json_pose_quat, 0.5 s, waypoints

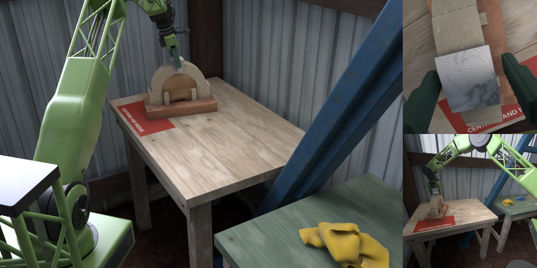R 1057 78 224, 13 -20 -97, -85 -52 0, 71. Base. Camera -512 -571 815, 82 29 -49, 31 -95 -4
{"arm": {"position": [1.057, 0.078, 0.224], "rotation": [0.056, 0.867, -0.485, 0.104], "gripper": 0.071}, "base": [0.000, 0.000, 0.000]}

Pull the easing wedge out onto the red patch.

{"arm": {"position": [1.047, 0.063, 0.292], "rotation": [0.101, 0.766, -0.624, 0.119]}}
